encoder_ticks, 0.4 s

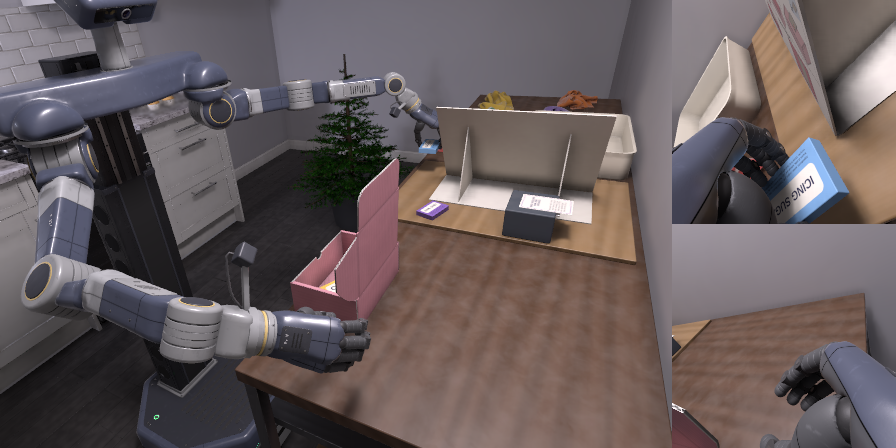R joints 36 68 -55 41 106 -58 1, 704 -201 129, -1 84 -55, 100 2 0, 37, tips 15 21 124, 21 73 126, 4 73 125, -13 73 122, -27 75 110. L joints 69 85 -81 37 84 -52 -32, 548 692 103, -3 27 -96, -99 -11 0, 51, tips 15 -12 124, 21 -78 125, 4 -78 125, -12 -74 122, -27 -74 109. Torso joints 562. Base. Camera 968 -622 587, -46 74 -49, 87 49 -8
2457,2820,1420,2518,3254,1384,2061,37,15,21,124,21,73,126,4,73,125,-13,73,122,-27,75,110,2827,3020,1127,2472,3007,1456,1683,51,15,-12,124,21,-78,125,4,-78,125,-12,-74,122,-27,-74,109,562,0,0,2048

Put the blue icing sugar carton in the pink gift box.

2459,2819,1420,2521,3254,1384,2062,37,15,20,125,21,72,126,4,73,125,-13,73,122,-27,75,110,2876,3021,1117,2578,2983,1447,1741,36,15,-27,122,21,-69,124,4,-74,124,-13,-72,122,-27,-74,109,562,0,0,2048
